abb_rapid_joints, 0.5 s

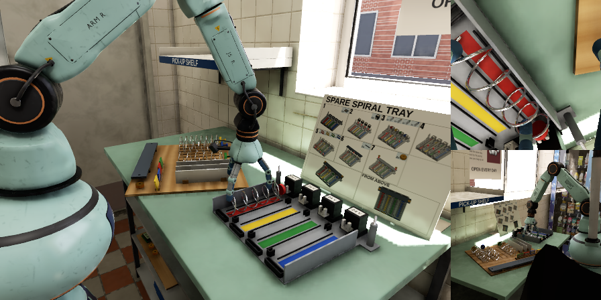R joints 10 39 109 15 28 -48, 465 -61 64, 2 10 -99, 91 41 6, 139, tips 0 -78 146, 71 41 147, -64 37 147. Torso joints 313. Base. Camera 8 -653 451, 52 78 -35, 83 -56 0
MoveAbsJ [10.4,39.2,109.0,15.2,27.7,-48.0], vmax, fine, tool0;
g_MoveTo 139.5;
Set_thumb [0.0,-78.2,146.1];
Set_index [70.6,41.0,146.8];
Set_middle [-63.5,36.8,147.1];
Set_torso [313.2];
Set_base [0.0,0.0,0.0];

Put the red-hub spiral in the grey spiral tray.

g_MoveTo 134.5;
Set_thumb [0.0,-76.3,145.3];
Set_index [70.5,41.1,146.9];
Set_middle [-59.5,34.1,147.2];
Set_base [0.0,0.2,0.0];
